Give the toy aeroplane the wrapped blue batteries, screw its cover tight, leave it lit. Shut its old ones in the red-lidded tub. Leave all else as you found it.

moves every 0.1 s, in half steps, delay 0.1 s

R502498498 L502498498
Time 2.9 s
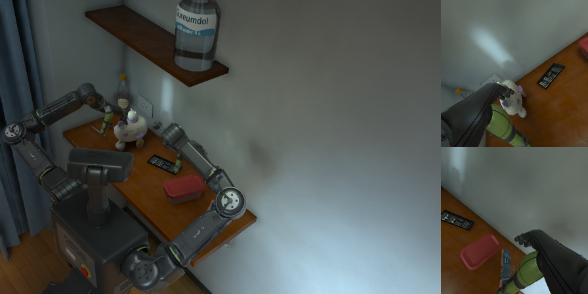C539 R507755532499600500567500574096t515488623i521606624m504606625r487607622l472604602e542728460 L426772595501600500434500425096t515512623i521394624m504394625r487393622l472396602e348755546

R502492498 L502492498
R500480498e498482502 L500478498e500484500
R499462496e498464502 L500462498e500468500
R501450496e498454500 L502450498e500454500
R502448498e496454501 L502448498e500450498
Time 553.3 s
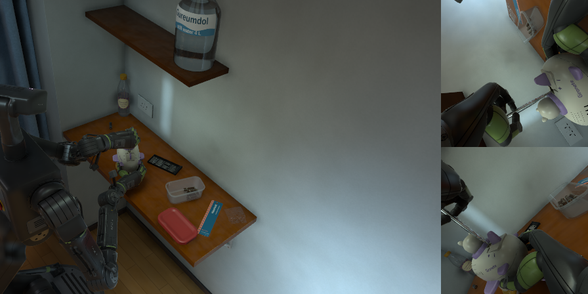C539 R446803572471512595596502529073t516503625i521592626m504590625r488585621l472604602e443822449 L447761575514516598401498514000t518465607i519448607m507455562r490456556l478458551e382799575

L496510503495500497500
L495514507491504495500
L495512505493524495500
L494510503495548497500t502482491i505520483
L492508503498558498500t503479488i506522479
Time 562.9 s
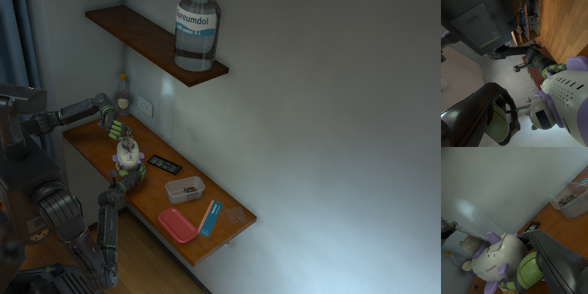C539 R446803572471512595596502529073t516503625i521592626m504590625r488585621l472604602e442822449 L445766573591521464534510593000t516462606i519445607m507454562r490456555l478458550e344786604

L498482488509458493500e444504504
L497496482512430486500e416520494
Rt502554487m501481498 L498498484512430486500e425506497
L500492490507448491500
L503494493501460496500
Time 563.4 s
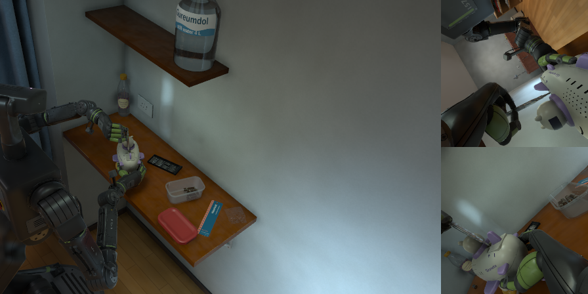C539 R446803572472513595596502528073t516503625i521592626m504590625r488585621l472604602e443822449 L445763572599514508492501600000t518462606i519446607m507454562r490456555l478458550e332786605

L503498493502464498500t505476484i508529470
L503498491502466498500t504479488i507527474m500500499r500500499l500500499e508508497
L505498493500466498500t504483491i507525478m500500498r500499498l500499499
L505498495500462500500t503487494i505522482
L508498497500450502500t503491497i505519485
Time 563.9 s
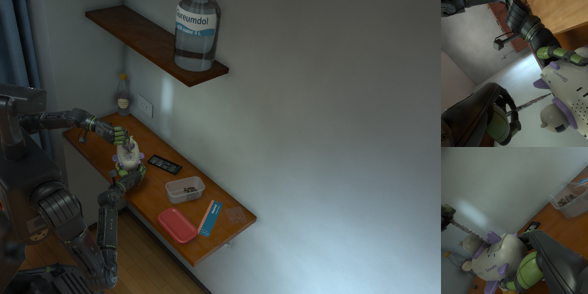C539 R446803572472513595596502528073t516503625i521592626m504590625r488585621l472604602e442822449 L446762571591512539461502592000t518462606i519446607m507454561r490456554l478457550e331787605

L510498499500440502500t503487494i505520483m500500501r499500500l501500501
L510496499500434502500t504481490i506521480r500501501l501501501
L510496500496424503500t503476486i506523477m500500502
L511496506493410505500t504473483i507525474e654502422
L507498507491416505500t505471480i508527471e636478435
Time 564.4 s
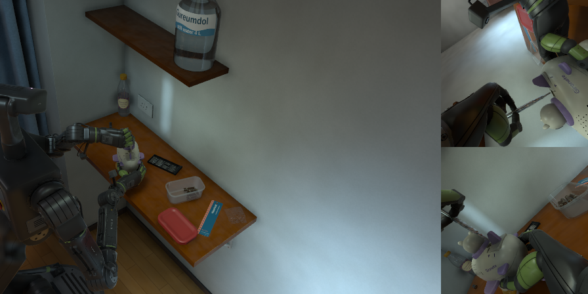C539 R446803572472513595596502528073t516503625i521592626m504590625r488585621l472604602e442822449 L447762574553515583415503553000t518465607i519448607m507454562r490457555l478458550e359802588

L502498502496438503500t505471480i508528469
L500502500500462502500
L498502500502480500500t504473482i508528469e522500474
L498502500500490500500t504477486i508526473m500500499r499499499
Lt503482490i507524477m500500498r499499498l500499499
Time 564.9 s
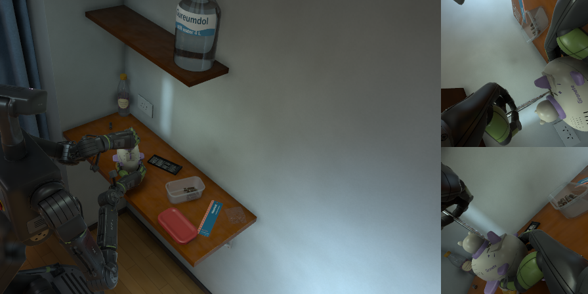C539 R446803572471512595596502528073t516503625i521592626m504590625r488585621l472604602e443822449 L446762575514519597401503513000t518462606i519446608m507454562r490457555l478458550e380799576

Lt502486493i505522481
Lt502490496i505519485r500500499
Lm500500501r500500501
L496496501t502487495i504517485l500501501
L494492503500498502500
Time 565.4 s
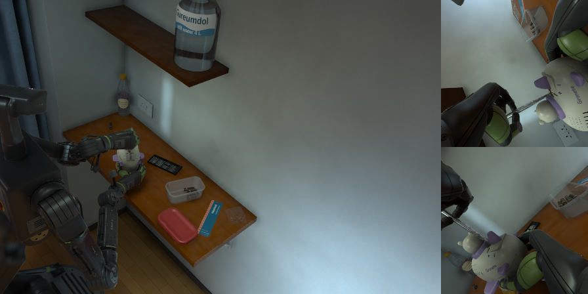C539 R446803572471512595596502528073t516503625i521592626m504590625r488585621l472604602e443822449 L446762575513519597401503513000t518466607i519448607m507454561r490456554l478457549e381799575

L494492503500496502500
L496498501
hold
L498502500
L498502500
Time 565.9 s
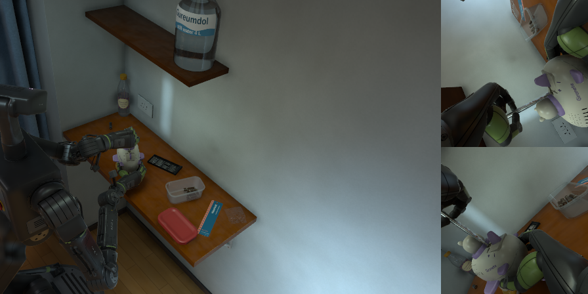C539 R446803572471512595596502528073t516503625i521592626m504590625r488585621l472604602e443822449 L446762576511519598401502511000t518465607i519448607m507454561r490456555l477458550e382799575

hold
hold
hold
L500494498
L502490498500502500500t501485493m500501501l501500501
L502494498
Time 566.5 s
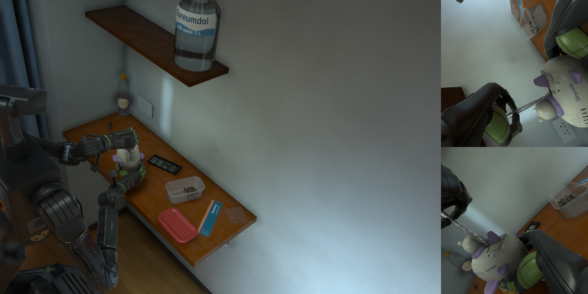C539 R446803572471512595596502528073t516503625i521592626m504590625r488585621l472604602e443822449 L446762575511519598401502511000t518466607i519448607m507454561r490456555l477458550e382799575

L500500498
L500504498
L498502500
hold
L498500500
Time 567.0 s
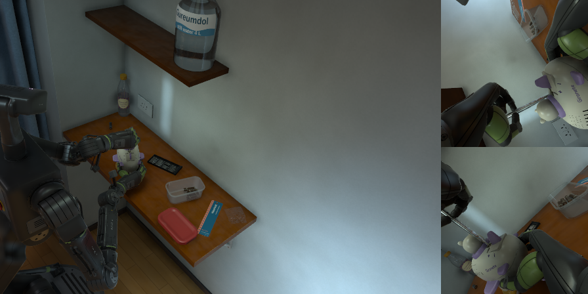C539 R446803572471512595596502528073t516503625i521592626m504590625r488585621l472604602e443822449 L446762575512519597401502512000t518465607i519448607m507455562r490456555l478458551e382799575

hold
hold
L500496500
L500494502498500498500
hold
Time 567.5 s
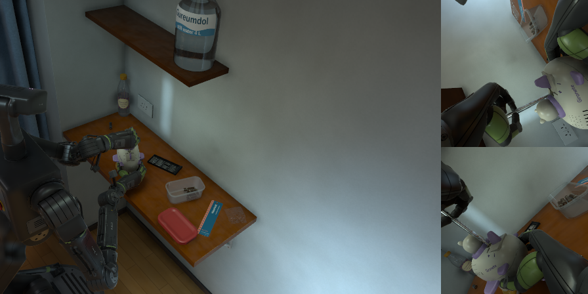C539 R446803572471512595596502528073t516503625i521592626m504590625r488585621l472604602e443822449 L446762575512519597401502512000t518465607i519448607m507455562r490456555l478458551e382799575

L498502500
L496510503496500499500
L495516507489504496500
L495512507491526495500
L495510505495548497500t504482491i505519483
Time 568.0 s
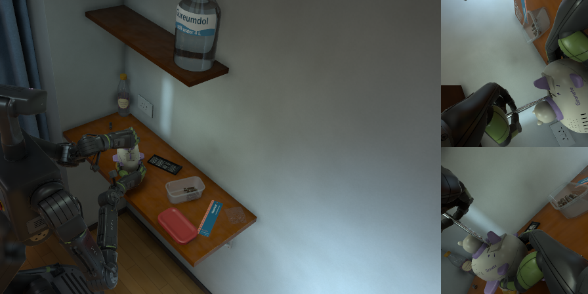C539 R446803572471512595596502528073t516503625i521592626m504590625r488585621l472604602e443822449 L446763576516524596401506515000t516465607i519448608m507455562r490456555l478458551e380801575

L493510505497556496500t505479488i506521480e406512561
L493510505497560496500t505476486i506523477e395500568
L494510503500560498500t506474483i507525474e389492567
L496510501500560498500t506471481i508527470
L498512502500562500500t507471480i508528469
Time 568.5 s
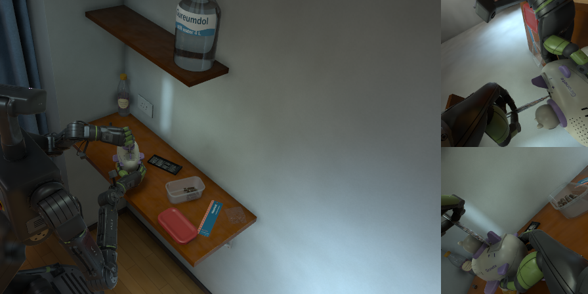C539 R446803572472513595596502528073t516503625i521592626m504590625r488585621l472604602e443822449 L446763575563522574423509563000t516464606i519448608m507455562r490456555l478458551e358802589

L498512502500562500500
L497510505500554500500i509529468
L497510505498548502500
L499508506498538502500
L501508506498520500500
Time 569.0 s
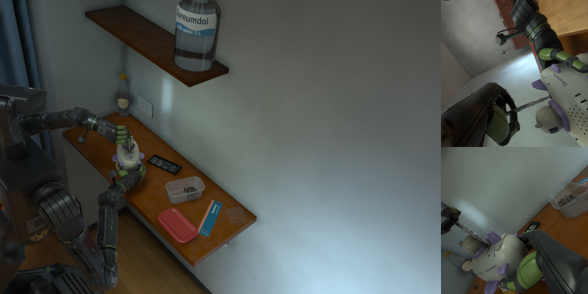C539 R446803572472513595596502528073t516503625i521592626m504590625r488585621l472604602e443822449 L447764573591522536462508592000t515462605i519446607m507455562r490456555l478458551e334787604

Lt508474482
hold
hold
hold
hold
L500510502501516504500
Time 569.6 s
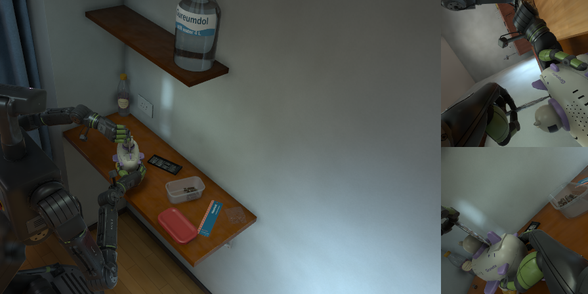C539 R446803572472513595596502528073t516503625i521592626m504590625r488585621l472604602e443822449 L447764574593522530467509594000t516462605i519446607m507455562r490456555l478458551e330783607

L501510504499532504500e493484507
L499510506498540502500e506508497
L498510502498544500500e523528489
L498512500498548500500
L498512500498550500500
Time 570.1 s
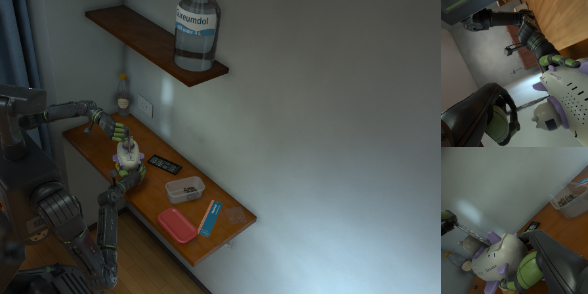C539 R446803572472513595596502528073t516503625i521592626m504590625r488585621l472604602e443822449 L446765574597523505493509599000t516461605i519446607m507455562r490456555l478458551e332782607

L498512502498548500500
L498512502498548500500
L500504502498538500500
L502490500
L499484494503488495500e481492507
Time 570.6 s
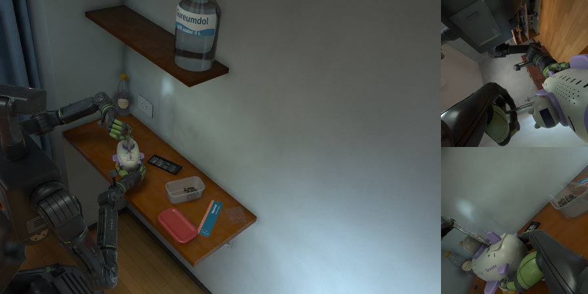C539 R446803572472513595596502528073t516503625i521592626m504590625r488585621l472604602e443822449 L446765573591522465533510594000t515462605i519446607m507455562r490456555l478458551e345785605

Rt503554487m501480497 L494488487510452486500t507475484i509529471
L489496483515428481500t506479488i508527475l500500499
L490494485512434484500t506477486i508528473
L497494490505452491500t507474482i509529469l501500500
L501496494501464496500t506475484i508528471
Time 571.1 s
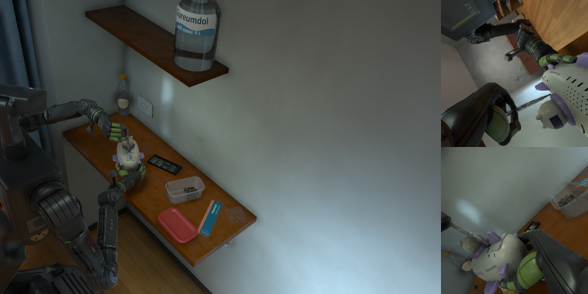C539 R446803572472513595596502528073t516503625i521592626m505590625r488585621l472604602e443822449 L445762572599514506494501600000t517462606i519446607m507455562r490456555l477458550e330783606

L503498493502468498500t505479487i507527474
L503498493502468498500t505483491i507525479m500499498r500499499l500499499e510508497
L505496493502468498500t504487494i505522482
L505498493502466500500t504490497i505519486r500500499
L507500495500454502500t503488495m500500501
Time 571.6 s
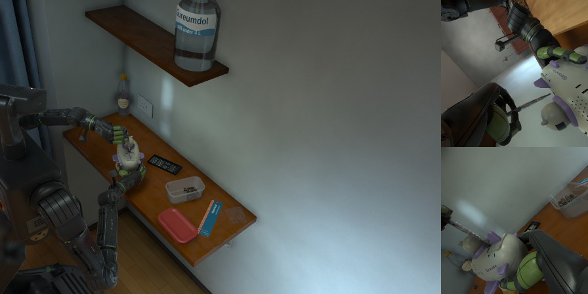C539 R446803572471513595596502528073t516503625i521592626m505590625r488585621l472604602e443822449 L445762571593510535465501594000t518463606i519447607m507454561r490456555l478457550e330783606

L510498497500440502500r500501500l500501501
L510494499498432500500t503482491i505519483
L510494502494422503500t504479488i506521479r500500501l501501501
L511498508489410508500t504476485i506523476r500500501e665522400
L509498507487414506500t505472481i508526472m500500501
